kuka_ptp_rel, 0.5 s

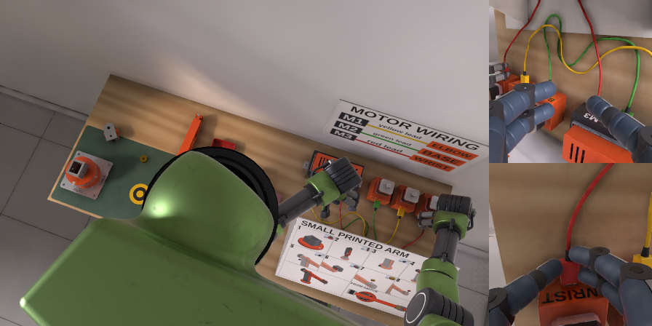R joints -8 19 48 -33 -62 -92, 543 -185 34, -7 16 -98, -42 89 17, 9, tips 0 -16 144, 12 7 146, -12 13 146. L joints -18 -10 99 -5 -94 -52, 401 64 137, 18 -51 -84, -29 79 -54, 29, tips 0 24 146, 12 -22 147, -12 -22 146. Torso joints 816. Base. Camera 53 148 1285, 21 18 -96, 64 -77 -1

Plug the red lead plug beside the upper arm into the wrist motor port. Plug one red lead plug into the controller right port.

R: PTP_REL {A1 -0.13, A2 1.32, A3 -2.09, A4 -0.23, A5 0.56, A6 0.58}
R: GRIP(0.0)
R: SET_middle({middle_x 0.0, middle_y -0.9, middle_z -0.1})
L: PTP_REL {A1 0.03, A2 0.05, A3 -0.06, A4 0.01, A5 0.00, A6 -0.03}
